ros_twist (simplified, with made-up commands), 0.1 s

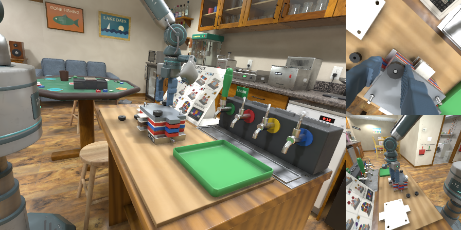R 611 -223 120, 1 -1 -100, 32 -95 1, 41. Camera 228 -828 295, 53 79 -30, 84 -53 10

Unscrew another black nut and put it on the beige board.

twist: {linear: {x: 0.000, y: 0.001, z: 0.000}, angular: {x: 0.00, y: 0.00, z: 0.00}}
gripper: {position: 0.001}
